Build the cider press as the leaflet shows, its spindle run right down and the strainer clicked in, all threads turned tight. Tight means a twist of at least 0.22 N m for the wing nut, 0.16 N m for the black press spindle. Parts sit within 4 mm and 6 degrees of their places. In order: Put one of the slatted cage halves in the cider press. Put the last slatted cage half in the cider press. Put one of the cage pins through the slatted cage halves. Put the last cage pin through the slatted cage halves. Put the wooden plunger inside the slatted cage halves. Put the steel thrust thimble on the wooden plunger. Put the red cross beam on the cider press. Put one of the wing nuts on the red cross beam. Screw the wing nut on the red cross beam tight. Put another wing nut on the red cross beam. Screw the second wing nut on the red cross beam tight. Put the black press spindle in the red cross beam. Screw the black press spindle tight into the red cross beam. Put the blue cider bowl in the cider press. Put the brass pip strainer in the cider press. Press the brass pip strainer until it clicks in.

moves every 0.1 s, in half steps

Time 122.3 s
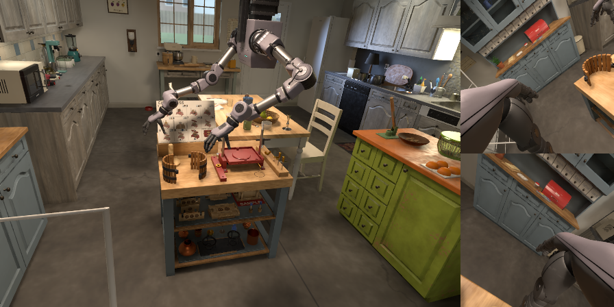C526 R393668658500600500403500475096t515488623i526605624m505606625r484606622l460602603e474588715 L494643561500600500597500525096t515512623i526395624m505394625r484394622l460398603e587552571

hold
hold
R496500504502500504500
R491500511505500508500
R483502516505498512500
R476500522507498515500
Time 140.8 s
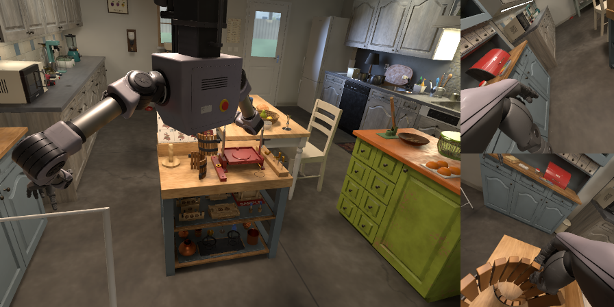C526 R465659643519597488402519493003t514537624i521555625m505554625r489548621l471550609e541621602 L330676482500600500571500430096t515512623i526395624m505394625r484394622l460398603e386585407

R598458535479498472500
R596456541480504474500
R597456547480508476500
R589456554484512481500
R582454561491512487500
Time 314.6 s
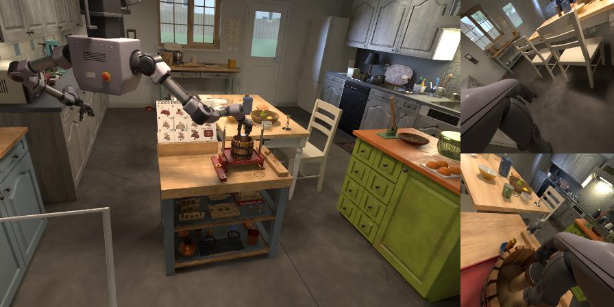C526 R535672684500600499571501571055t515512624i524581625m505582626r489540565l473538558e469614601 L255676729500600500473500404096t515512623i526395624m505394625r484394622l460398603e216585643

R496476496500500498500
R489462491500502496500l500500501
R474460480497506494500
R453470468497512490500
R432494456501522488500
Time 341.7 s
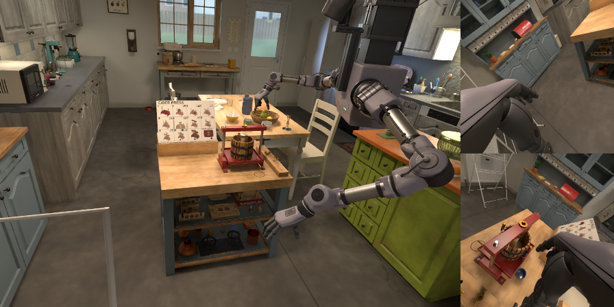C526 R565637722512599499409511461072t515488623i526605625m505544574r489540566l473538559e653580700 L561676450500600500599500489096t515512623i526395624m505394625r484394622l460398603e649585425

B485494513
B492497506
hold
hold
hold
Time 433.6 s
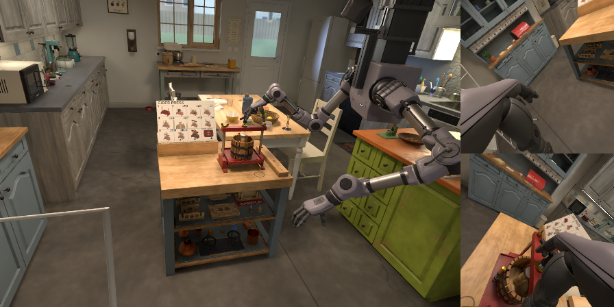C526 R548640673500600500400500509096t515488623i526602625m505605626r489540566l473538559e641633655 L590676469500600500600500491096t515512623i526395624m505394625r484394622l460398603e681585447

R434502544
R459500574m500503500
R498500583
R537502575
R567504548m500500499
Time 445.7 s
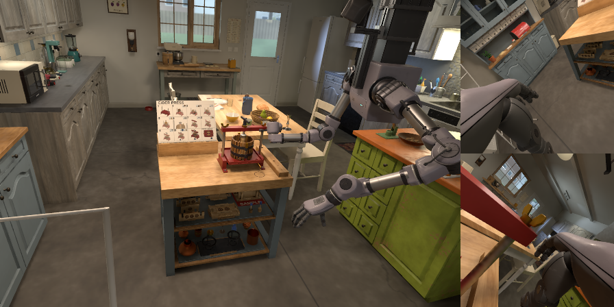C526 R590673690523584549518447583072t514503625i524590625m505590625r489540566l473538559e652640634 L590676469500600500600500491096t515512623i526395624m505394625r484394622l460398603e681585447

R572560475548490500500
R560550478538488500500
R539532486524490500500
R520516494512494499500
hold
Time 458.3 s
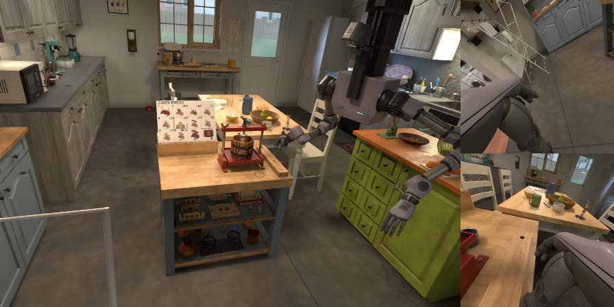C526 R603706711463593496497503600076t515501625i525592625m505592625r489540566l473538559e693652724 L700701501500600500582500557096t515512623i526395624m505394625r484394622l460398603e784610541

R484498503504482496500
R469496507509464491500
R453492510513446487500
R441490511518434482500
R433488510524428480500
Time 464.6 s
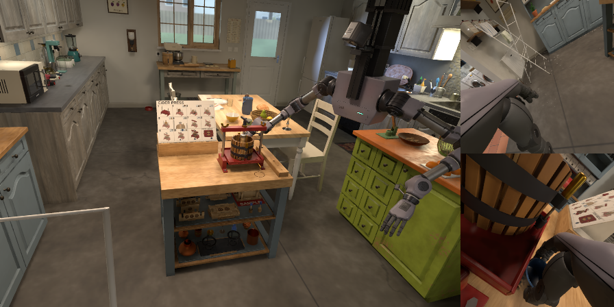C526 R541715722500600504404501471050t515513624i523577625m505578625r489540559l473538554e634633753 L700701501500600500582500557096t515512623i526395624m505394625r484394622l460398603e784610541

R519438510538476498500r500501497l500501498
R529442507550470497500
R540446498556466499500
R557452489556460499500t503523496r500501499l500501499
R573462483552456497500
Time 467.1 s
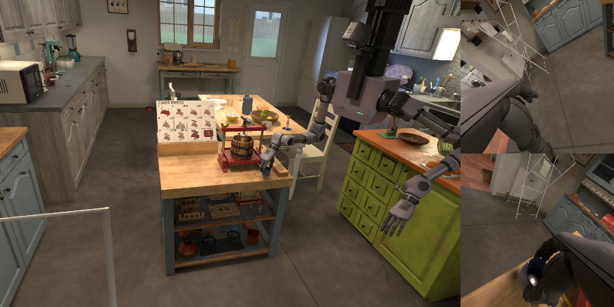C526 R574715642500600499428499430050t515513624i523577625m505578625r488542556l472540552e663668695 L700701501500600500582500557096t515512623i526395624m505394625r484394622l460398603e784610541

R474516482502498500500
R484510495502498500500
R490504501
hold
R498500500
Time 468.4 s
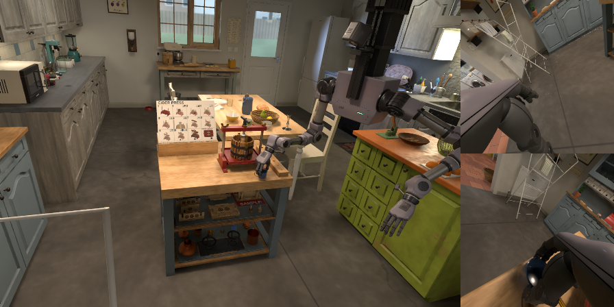C526 R569719641500600499429500429050t515513624i523577625m505578625r488542556l472540552e657668695 L700701501500600500582500557096t515512623i526395624m505394625r484394622l460398603e784610541

R489504535
R489502537
R491502535
R492502523
R495504514m500487496r500501500l500501499
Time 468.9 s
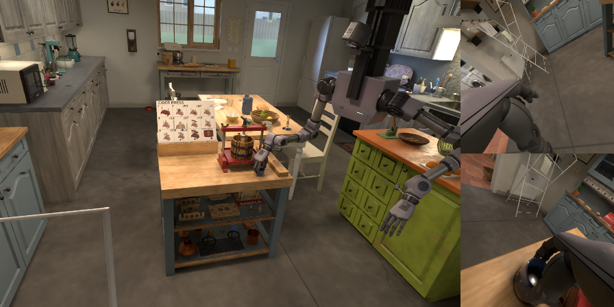C526 R566719650500600499429500429050t515513624i523577625m505578625r488542556l472540552e654667704 L700701501500600500582500557096t515512623i526395624m505394625r484394622l460398603e784610541

hold
R500502504
hold
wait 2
R500502500t501512499i500494500m500494499
Rt500499500i500499500m500499500
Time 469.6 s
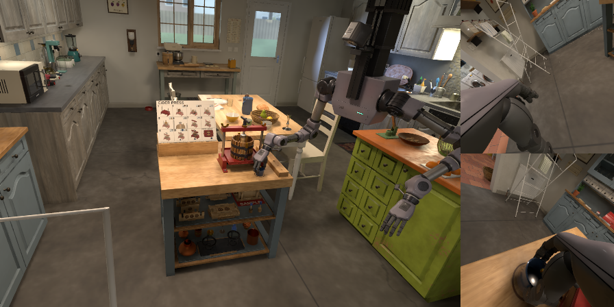C526 R566720650500600499429500429052t515510624i523577626m505578625r488543556l472541551e654666705 L699701501500600500582500557096t515512623i526395624m505394625r484394622l460398603e784610541

Ri500501500m500501500
hold
Rt500501500i500501500m500501500
Rt500499500i500501500m500501500
Rt500496500i501505500m500505500
Rt500492500i501510500m500509500r500498504l500498504
Ri501510500m500510500r500497506l500499504
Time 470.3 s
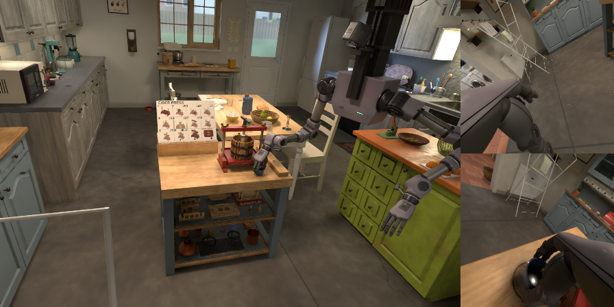C526 R566720651500600500429500429063t515506624i524584626m505584625r488542557l472540552e654666705 L700701501500600500582500557096t515512623i526395624m505394625r484394622l460398603e784610541

Rt500497500m500506500r500497507l500499504
Rr500499506l500499504
Rl500499504
Rl500499503
R500494500l500499502
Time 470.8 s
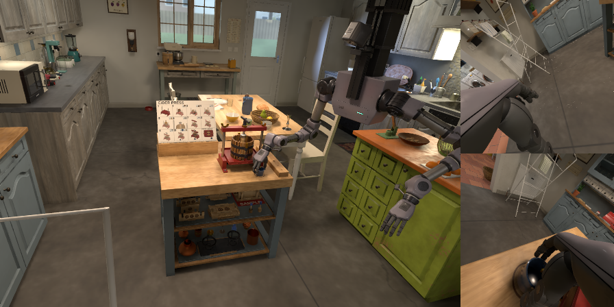C526 R566720651500600499429500429072t515503624i524590625m505590625r489540565l473538558e654666705 L700701501500600500582500557096t515512623i526395624m505394625r484394622l460398603e784610541

R500486500
R500472500
R500460500
R500454500
R500458500
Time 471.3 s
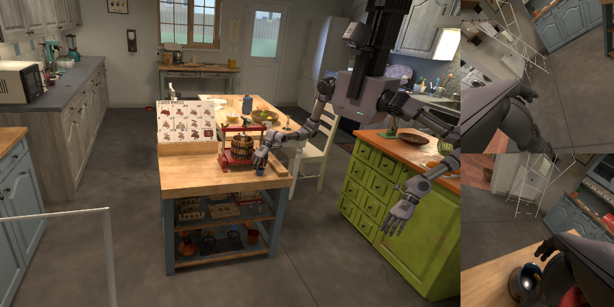C526 R566712651500600499429499429072t515503624i524590625m505590625r489540566l473537559e653666707 L700701501500600500582500557096t515512623i526395624m505394625r484394622l460398603e784610541

R500472500
R500484500
hold
hold
hold
Rt504503501i500504500m500501500
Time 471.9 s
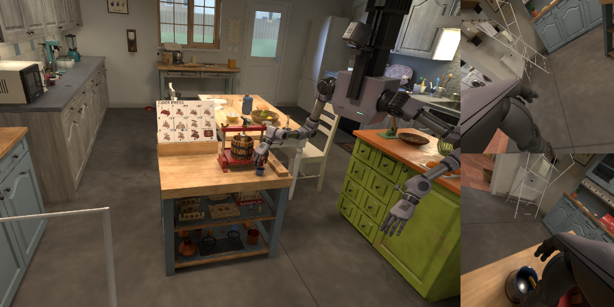C526 R566708651500600499429500429072t515503624i524590625m505590625r489540566l473537559e653666708 L700701501500600500582500557096t515512623i526395624m505394625r484394622l460398603e784610541

Rt529518500i502515497m500511501r500499507l500500501
Rt552544488i504535487m500531497r500508533l500500515
Rt549566469i504540479m500544490r497549553l496525541
Rt517575455i504533478m500543482r492593531l486569535
Rt488559462i502517486m500530480r492590498l484577510
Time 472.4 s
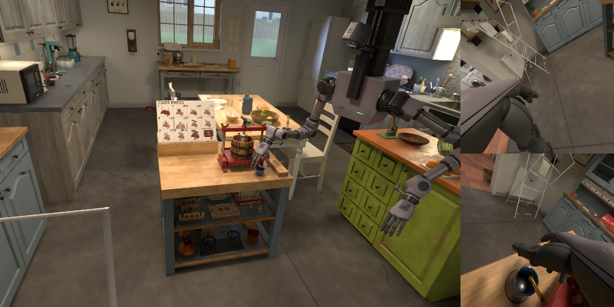C526 R566708651500600499429500429049t577571595i529634606m505637616r485589622l468565603e653666708 L700701501500600500582500557096t515512623i526395624m505394625r484394622l460398603e784610541

Rt480532480i501509491m500515487r495551480l488556484
Rm500507493
Rt493504498r499508492l498508493
R502496500502496500500l499503497
R504486500504490502500
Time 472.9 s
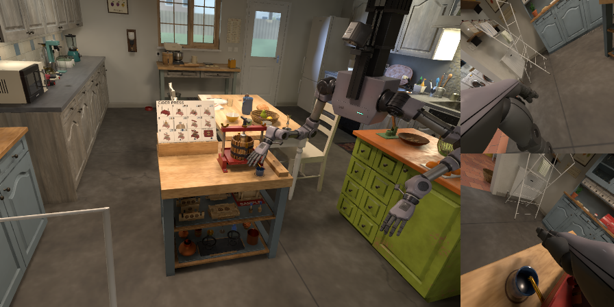C526 R566708651500600500430500429029t555604574i530643597m505653602r480644598l456622586e653666708 L700701501500600500582500557096t515512623i526395624m505394625r484394622l460398603e784610541

R510468499506476503500
R520444500508458503500
R525426506512440503500
R523418512514428505500
R522418518512422503500
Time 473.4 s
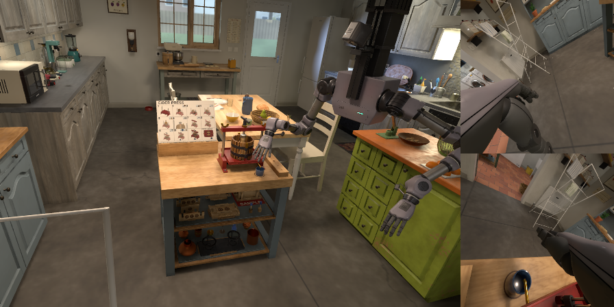C526 R571693652494599508466506406029t555604574i530643597m505653602r480645597l456622585e644662716 L700701501500600500582500557096t515512623i526395624m505394625r484394622l460398603e784610541

R520422522512422499500
R519424528510422495500
R517430529507428493500
R517428533507430491500
R517430533505434489500
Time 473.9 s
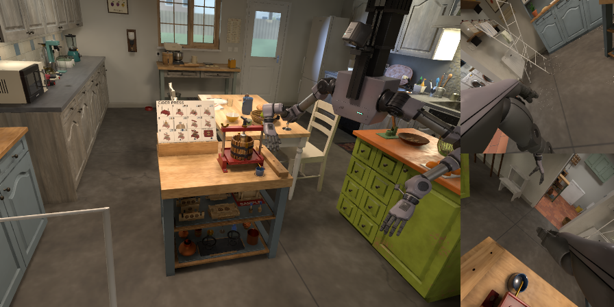C526 R576673659489599511533514406029t555604574i530643597m505653602r480645597l456622585e622645733 L700701501500600500582500557096t515512623i526395624m505394625r484394622l460398603e784610541

R517428535501436488500
R518426539497440484500
R518426541494444482500
R518424541492448481500
R518426539490452479500
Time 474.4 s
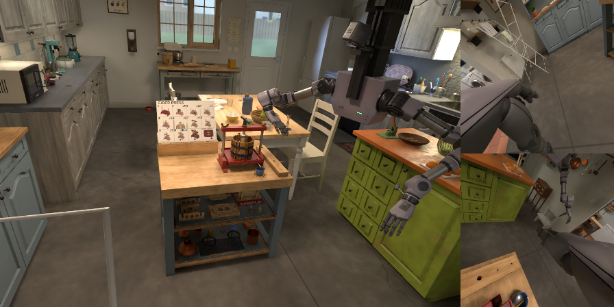C526 R581654668497600504577505437029t555604574i530643597m505653602r480645597l456622585e607622743 L699701501500600500582500557096t515512623i526395624m505394625r484394622l460398603e784610541

R515434535488460481500
R513452527491472485500
R507472515495486490500
R505486508497494494500
hold
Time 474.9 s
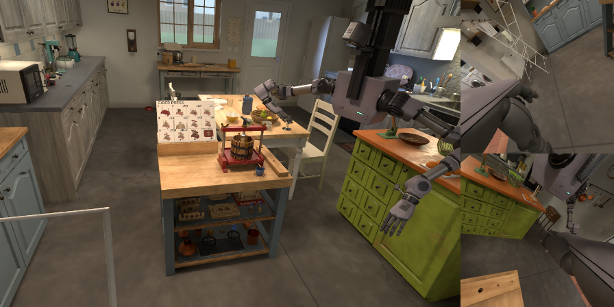C526 R584643674508600497589492456029t555604574i530643597m505653602r480645597l456622585e604611746 L700701501500600500582500557096t515512623i526395624m505394625r484394622l460398603e784610541

hold
hold
B501500500
B505496496
B511488490
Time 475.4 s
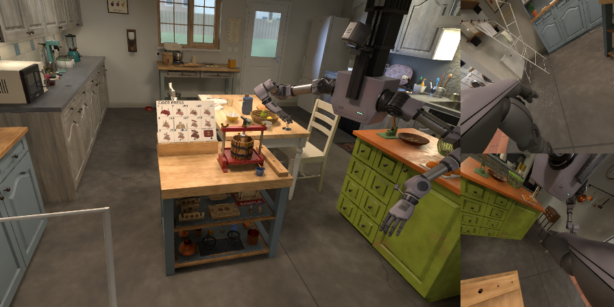C526 R584643675508600497589491455029t555604574i530643597m505653602r480645597l456622585e603611747 L698701501500600500583500556096t515512623i526395624m505394625r484394622l460398603e783610541

B519479482
B527471475
B534464469
B539459465
B542454461
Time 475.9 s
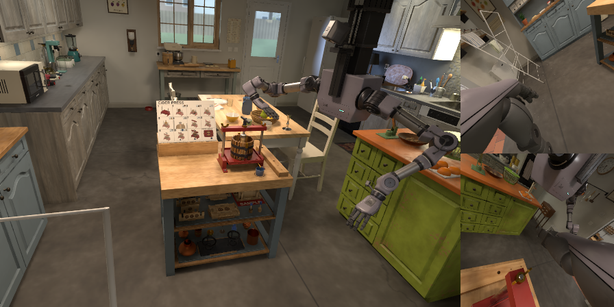C526 R563643693508600496584491446029t555604574i530643597m505653602r480645597l456622585e592610761 L658701508500600500588500547096t515512623i526395624m505394625r484394622l460398603e751610539

B545451458
B545449458
B545449458
B543452460
B540457463
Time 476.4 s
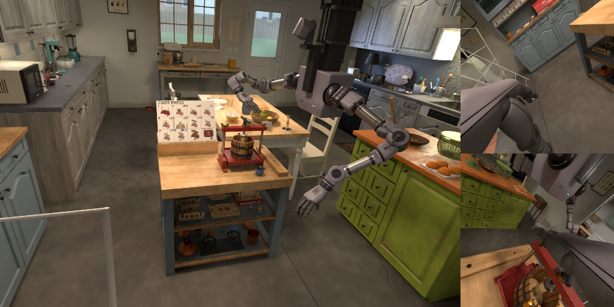C526 R538643722507600495575491434029t555604574i530643597m505653602r480645597l456622585e577610785 L604701525500600500594500533096t515512623i526395624m505394625r484394622l460398603e701610542

B536462467
B529468472
B521477479
B514485487
B506494495
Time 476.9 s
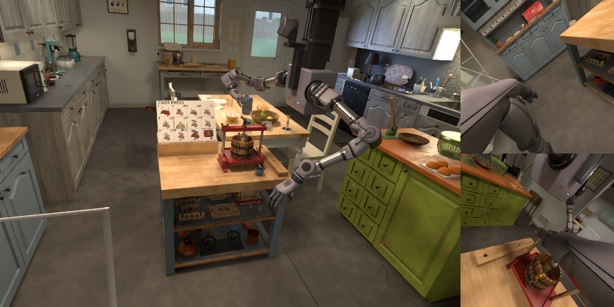C526 R527643739507600494569491428029t555604574i530643597m505653602r480645597l456622585e570610801 L576701538500600500597500525096t515512623i526395624m505394625r484394622l460398603e670610547

hold
hold
hold
hold
R498500500
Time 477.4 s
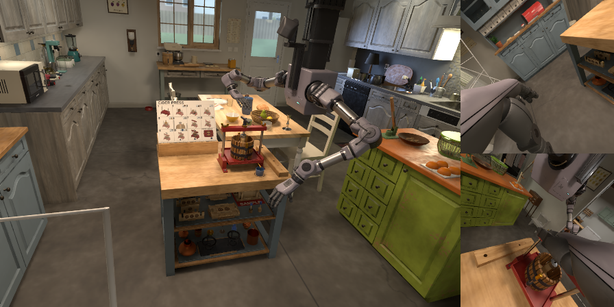C526 R527643739507600494569491428029t555604574i530643597m505653602r480645597l456622585e570611801 L577701537500600500597500525096t515512623i526395624m505394625r484394622l460398603e670610547

hold
hold
hold
R500510500498500498500
R500524500495502494500
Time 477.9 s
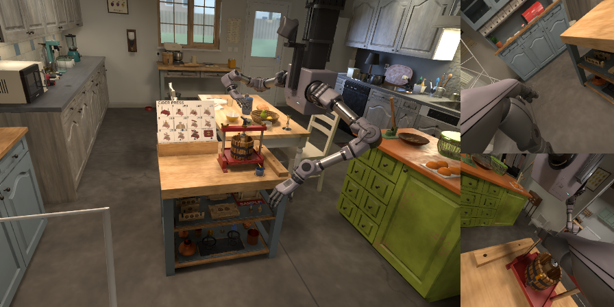C526 R527644739508599493569490428029t555604574i530643597m505653602r480645597l456622585e570611801 L577701537500600500597500525096t515512623i526395624m505394625r484394622l460398603e670610547

R502550502491504491500
R502574504485504487500
R502594504483506486500
R504606502481510486500
R506608503483512488500
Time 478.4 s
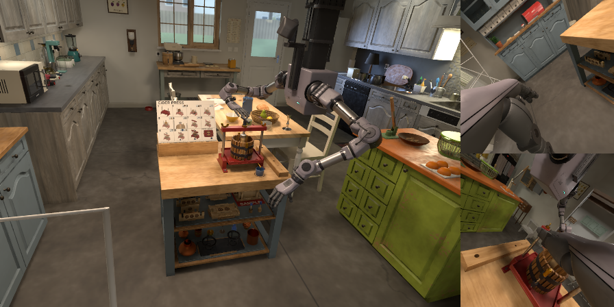C526 R528667739519596478562471427029t555604574i530643597m505653602r480645597l456622585e575625796 L577701537500600500597500525096t515512623i526395624m505394625r484394622l460398603e670610547

R509608505483514490500
R510608503485514491500
R510608503487516493500
R512606503489516495500
R512610503490516497500
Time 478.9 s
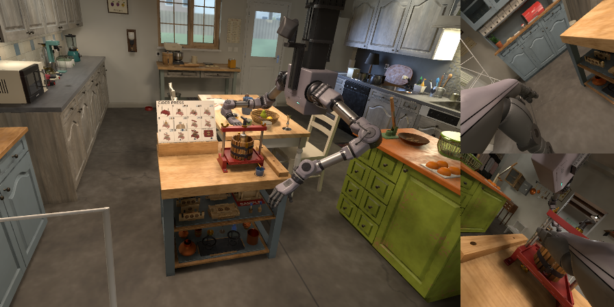C526 R531696739522590462549457424029t555604574i530643597m505653602r480645597l456622585e582641786 L577701537500600500597500525096t515512623i526395624m505394625r484394622l460398603e670610547

R514608503494518499500
R514606503496518498500
R516604505498518498500
R516602505498518500500
R516596505500520500500
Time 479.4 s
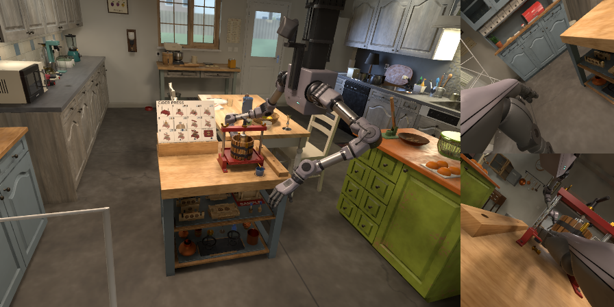C526 R535724740516588455534452419029t555604574i530643597m505653602r480645597l456622585e584651774 L577701537500600500597500525096t515512623i526395624m505394625r484394622l460398603e670610547

R515582507502520498500
R511560509502516498500
R507540507502512498500
R505522506502508500500
R500512504502504500500
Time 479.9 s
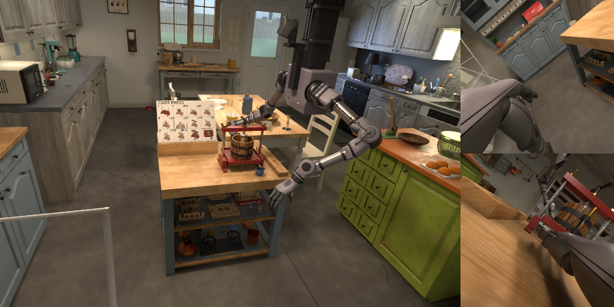C526 R538736741512588454524452415029t555604574i530643597m505653602r480645597l456622585e582654769 L577701537500600500597500525096t515512623i526395624m505394625r484394622l460398603e670610547

hold
R498502500
hold
R502500500
hold
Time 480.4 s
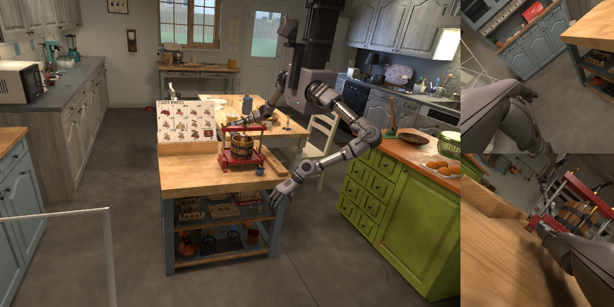C526 R538737742513588454524453415029t555604574i530643597m505653602r480645597l456622585e581655768 L577701537500600500597500525096t515512623i526395624m505394625r484394622l460398603e670610547

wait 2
R500500496
R501500492
R504502482498500500500
R507502469
R510502455496502498500
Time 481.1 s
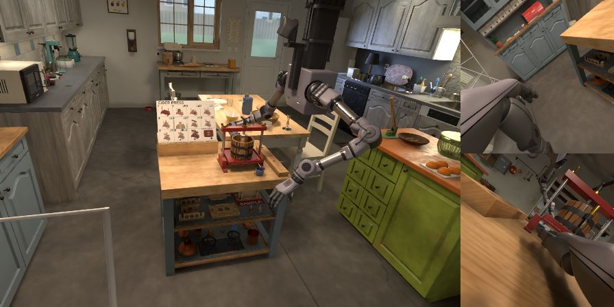C526 R538737738513588454524452415029t555604574i530643597m505653602r480645597l456622585e583656767 L577701537500600500597500525096t515512623i526395624m505394625r484394622l460398603e670610547

R513502447496502498500
R516504436496500498500
R518504434494500499500
R520504432494500499500
R520504432494500499500
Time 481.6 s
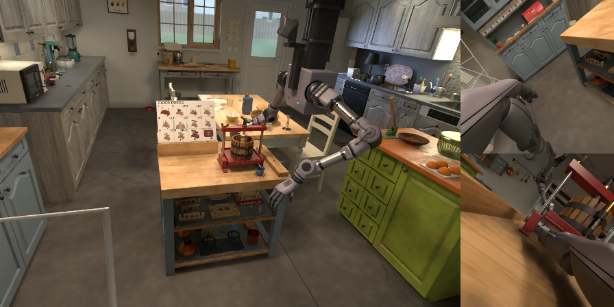C526 R543738721514585450522448418029t555604574i530643597m505653602r480645597l456622585e590660761 L577701537500600500597500525096t515512623i526395624m505394625r484394622l460398603e670610547

R518504436496500498500
R517504440496500498500
R514502451496500498500
R511502463
R506502477498500500500
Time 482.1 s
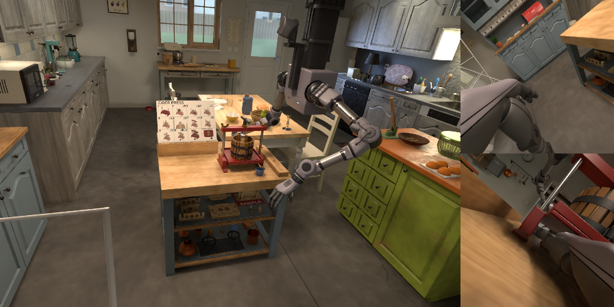C526 R547738707515584447522445419029t555604574i530643597m505653602r480645597l456622585e594663754 L577701537500600500597500525096t515512623i526395624m505394625r484394622l460398603e670610547

R505500486
R501500494
R500500498
hold
hold
hold
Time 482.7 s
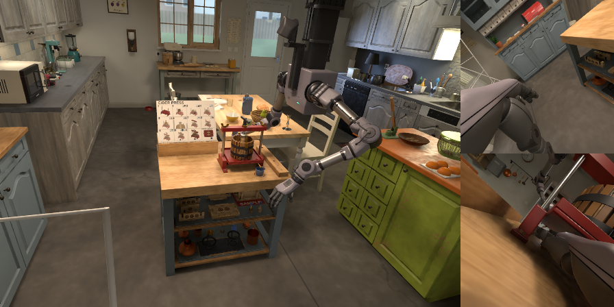C526 R547738705515583446522444420029t555604574i530643597m505653602r480645597l456622585e595664753 L577701537500600500597500525096t515512623i526395624m505394625r484394622l460398603e670610547

Ri500498503m500493507r501493507
hold
Rm500493507r501493507
Ri499496505m500492506r501493506
Ri499495506m500492506r501493506
